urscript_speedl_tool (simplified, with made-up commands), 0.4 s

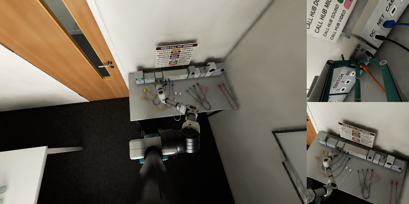R 50 1146 735, -12 43 89, 6 90 -43, 9, tips 0 -7 196, 11 6 199, -12 6 199. Base. Camera 1203, 0 93 36, 100 0 0

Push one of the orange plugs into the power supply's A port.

speedl(in_tool([0.001, 0.032, -0.025, 0.17, -0.01, 0.01]), a=5)
rq_move(220)
set_thumb([0.000, -0.013, 0.002])
set_index([-0.004, 0.002, 0.000])
set_middle([0.004, 0.001, 0.000])
set_base([0.000, 0.000, 0.000])
